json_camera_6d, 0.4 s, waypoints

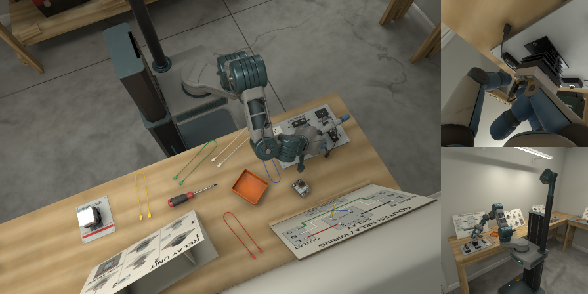R 371 -38 1111, 64 -16 75, -50 -83 25, 17, tips 0 -19 158, -24 0 99, 0 16 157, -126 0 136. Base. Camera 1996, -7 -38 -92
{"arm": {"position": [0.371, -0.038, 1.111], "rotation": [-0.581, 0.538, 0.610, -0.501, -0.828, 0.252], "gripper": 0.017, "thumb": [0.000, -0.019, 0.158], "index": [-0.024, 0.000, 0.099], "middle": [0.000, 0.016, 0.157], "ring": [-0.126, 0.000, 0.136]}, "base": [0.000, 0.000, 0.000]}

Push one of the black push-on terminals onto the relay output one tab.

{"arm": {"position": [0.372, -0.036, 1.112], "rotation": [-0.582, 0.539, 0.609, -0.499, -0.828, 0.256], "gripper": 0.023, "thumb": [0.000, -0.020, 0.158], "index": [-0.024, 0.000, 0.099], "middle": [0.000, 0.024, 0.156], "ring": [-0.126, 0.000, 0.135]}, "base": [0.000, 0.000, 0.000]}
